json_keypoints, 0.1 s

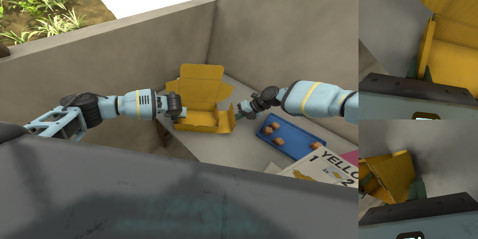R 548 -224 43, -4 48 -88, 5 -88 -48, 0. L 529 94 21, 37 3 -93, 7 -100 0, 9. Base. Camera 130 11 590, 55 9 -83, 16 -99 0
{"right": {"points": [553.0, -281.3, 148.3, 547.3, -215.3, 47.7, 548.3, -232.9, 38.2]}, "left": {"points": [484.5, 90.7, 132.4, 530.0, 79.3, 21.0, 528.0, 108.4, 21.0]}, "base": [0.0, 0.0, 0.000]}

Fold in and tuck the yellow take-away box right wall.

{"right": {"points": [553.6, -276.6, 155.3, 546.8, -202.0, 60.7, 548.2, -223.1, 47.3]}, "left": {"points": [484.3, 89.0, 126.2, 530.2, 78.0, 15.0, 528.4, 105.4, 15.0]}, "base": [-0.1, 0.1, 0.000]}
